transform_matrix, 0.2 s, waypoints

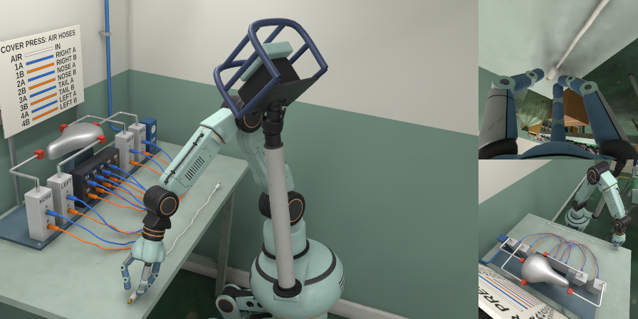R 258 454 34, 5 37 -93, -100 1 -5, 18, tips 0 -34 147, 7 4 147, -8 4 147. Base. Camera -205 1296 919, 23 -87 -44, -95 -30 10
matrix: 0.013 -0.998 0.053 0.258 -0.928 0.008 0.373 0.454 -0.373 -0.054 -0.926 0.034; gripper: 0.018; thumb: 0.000 -0.034 0.147; index: 0.007 0.004 0.147; middle: -0.008 0.004 0.147
base: 0.000 0.000 0.000

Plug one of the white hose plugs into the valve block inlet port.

matrix: 0.005 -0.998 0.057 0.257 -0.928 0.016 0.372 0.454 -0.373 -0.054 -0.926 0.015; thumb: 0.000 -0.034 0.146; middle: -0.007 0.004 0.147
